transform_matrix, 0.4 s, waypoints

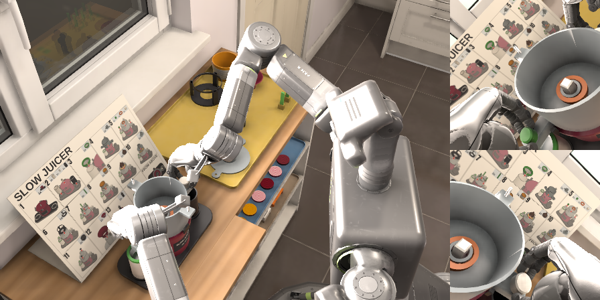R 467 -118 954, 2 -1 -100, 92 -38 2, 26, tips 15 28 124, 24 69 126, 5 68 125, -10 43 56, -22 42 51. L 547 67 953, 0 0 -100, -71 71 0, 18, tips 14 -29 124, 24 -61 125, 5 -62 125, -10 -43 56, -22 -42 51. Base. Camera 261 667 1957, 8 -67 -74, -99 -13 0
right matrix: 0.384 0.923 0.016 0.467 0.923 -0.384 -0.012 -0.118 -0.005 0.020 -1.000 0.954; gripper: 0.026; thumb: 0.015 0.028 0.124; index: 0.024 0.069 0.126; middle: 0.005 0.068 0.125; ring: -0.010 0.043 0.056; little: -0.022 0.042 0.051
left matrix: -0.705 -0.709 -0.002 0.547 -0.709 0.705 -0.003 0.067 0.004 -0.001 -1.000 0.953; gripper: 0.018; thumb: 0.014 -0.029 0.124; index: 0.024 -0.061 0.125; middle: 0.005 -0.062 0.125; ring: -0.010 -0.043 0.056; little: -0.022 -0.042 0.051
base: 0.000 0.000 0.000

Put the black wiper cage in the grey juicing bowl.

right matrix: 0.383 0.923 0.013 0.466 0.924 -0.383 -0.013 -0.119 -0.007 0.017 -1.000 0.960; gripper: 0.039; thumb: 0.015 0.019 0.124; index: 0.024 0.074 0.126; middle: 0.006 0.074 0.125; ring: -0.010 0.041 0.062; little: -0.021 0.039 0.058
left matrix: -0.709 -0.705 0.003 0.547 -0.705 0.709 -0.002 0.068 -0.001 -0.003 -1.000 0.973; gripper: 0.032; thumb: 0.015 -0.023 0.124; index: 0.024 -0.071 0.125; middle: 0.006 -0.070 0.125; ring: -0.010 -0.042 0.062; little: -0.022 -0.039 0.058
